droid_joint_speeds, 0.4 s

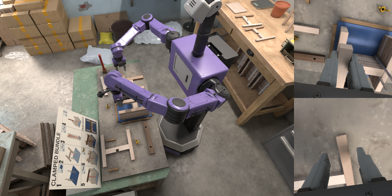R joints 85 83 86 114 56 99 93, 432 -383 78, 0 0 -100, -100 3 0, 50. L joints 112 14 75 76 80 105 16, 534 14 228, 0 0 -100, -17 -98 0, 21. Torso joints 748. Base. Camera 567 557 1042, -19 -52 -83, -93 38 -2

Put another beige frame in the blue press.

[-0.02, 0.00, -0.01, -0.01, 0.00, -0.04, 0.01, 0.46, 0.00, 0.01, 0.00, 0.02, 0.00, -0.01, 0.01, 1.00, 0.000, 0.000, 0.000, 0.000]
